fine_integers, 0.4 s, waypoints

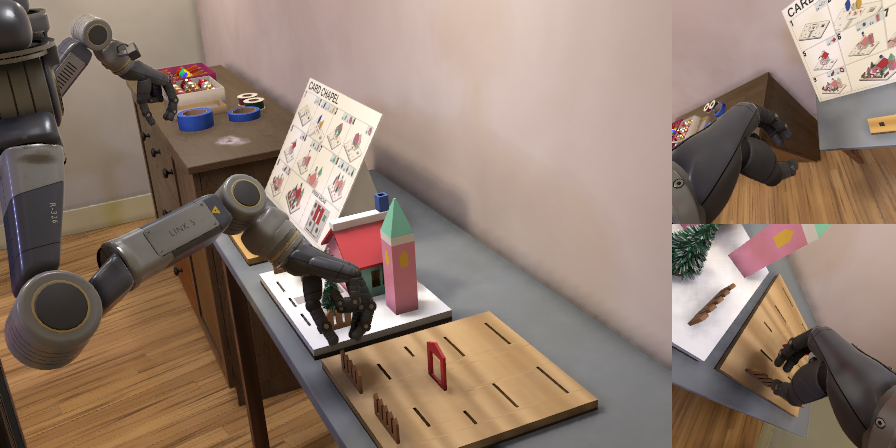R 437 -352 67, -3 -44 -90, 100 -6 0, 17, tips 15 31 125, 24 63 125, 6 63 125, -10 41 66, -21 39 59. L 333 470 223, 0 1 -100, -91 -42 0, 28, tips 15 -25 124, 24 -68 125, 6 -68 125, -10 -40 66, -21 -39 59. Base. Camera 136 -1258 635, 30 87 -39, 93 -36 -9
43735,-35199,6721,20353,19109,-4768,1706,1471,3068,12458,2412,6261,12506,594,6287,12546,-977,4051,6599,-2109,3895,5921,33262,47048,22342,-26443,16890,84,2789,1477,-2541,12418,2386,-6839,12490,603,-6821,12470,-1012,-4015,6605,-2103,-3896,5918,0,0,0

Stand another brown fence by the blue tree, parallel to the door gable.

43549,-35691,5486,19474,19512,-4786,1683,1455,3066,12454,2414,6186,12503,591,6294,12543,-984,4057,6557,-2106,3908,5882,33270,47039,22341,-26447,16893,72,2751,1491,-2610,12423,2382,-6756,12486,600,-6764,12466,-1015,-4012,6588,-2107,-3905,5883,13,-10,2
